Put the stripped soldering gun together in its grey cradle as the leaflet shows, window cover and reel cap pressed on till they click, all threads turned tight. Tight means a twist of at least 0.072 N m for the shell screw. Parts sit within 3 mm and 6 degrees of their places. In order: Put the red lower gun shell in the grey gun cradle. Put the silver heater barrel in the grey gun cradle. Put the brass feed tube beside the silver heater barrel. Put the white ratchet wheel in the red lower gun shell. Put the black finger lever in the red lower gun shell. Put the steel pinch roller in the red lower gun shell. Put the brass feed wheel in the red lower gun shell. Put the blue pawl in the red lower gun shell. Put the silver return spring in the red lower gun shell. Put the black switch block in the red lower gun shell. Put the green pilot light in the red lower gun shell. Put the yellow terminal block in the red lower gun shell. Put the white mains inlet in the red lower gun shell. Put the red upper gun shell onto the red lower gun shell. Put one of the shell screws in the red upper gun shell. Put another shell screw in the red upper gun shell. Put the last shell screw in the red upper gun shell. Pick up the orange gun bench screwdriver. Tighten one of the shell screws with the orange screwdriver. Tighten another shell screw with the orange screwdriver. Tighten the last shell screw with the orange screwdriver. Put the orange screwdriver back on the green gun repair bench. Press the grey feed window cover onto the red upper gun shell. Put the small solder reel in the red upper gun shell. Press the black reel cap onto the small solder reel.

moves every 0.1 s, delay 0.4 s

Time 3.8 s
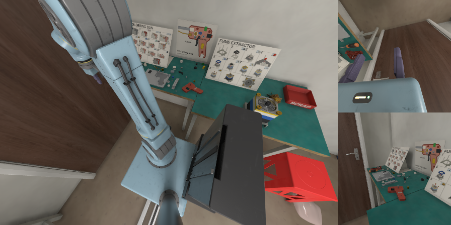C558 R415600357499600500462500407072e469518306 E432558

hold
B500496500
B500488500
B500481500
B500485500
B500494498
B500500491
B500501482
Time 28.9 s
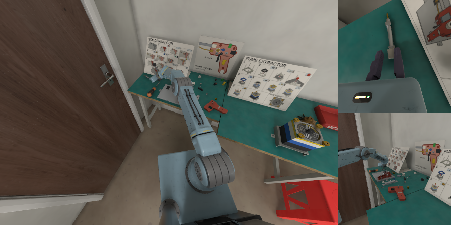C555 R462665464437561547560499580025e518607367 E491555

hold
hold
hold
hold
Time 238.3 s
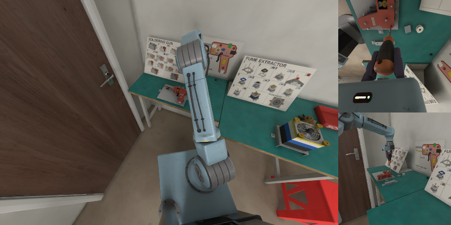C555 R536622424499600500528501596033e520555347 E491555

R502502498500513500500
R501502498500510500500
R500502499499509500500
R501502499499508500500
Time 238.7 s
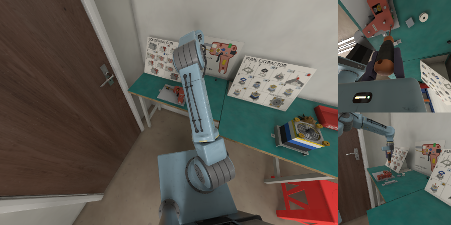C555 R537622423499600500557501582033e517556347 E491555

R500502499499508500500
R500500500500500500500
hold
hold
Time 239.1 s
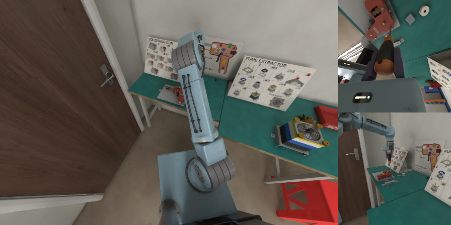C555 R537622423498600500567501574033e516556346 E491555

hold
hold
R500501499500505500500
R500501499499511500500
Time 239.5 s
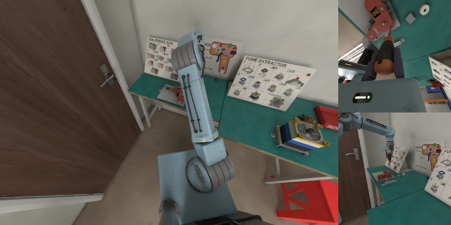C555 R537622423498600500567501574033e516556347 E491555

R500501499499511500500
R500501499499507500500
R500501499500504500500
hold
hold
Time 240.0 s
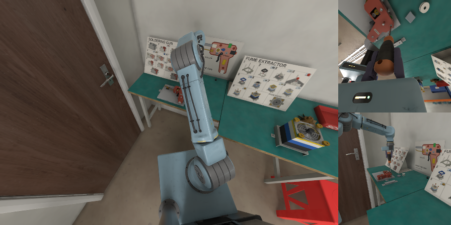C555 R537622423499600500574501568033e515557347 E491555

R498495500500492500500
R496490502500483500500
R494491503500469501500
R492497505500458501500
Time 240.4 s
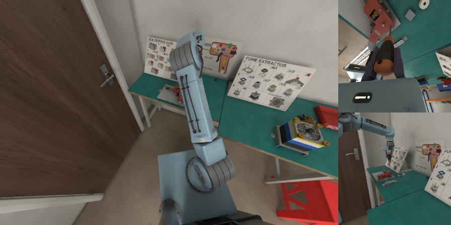C555 R537622422499600500577501564033e515557347 E491555

R489498505500451501500
R488498504500449501500
R489499503501447501500
R489499502501447500500
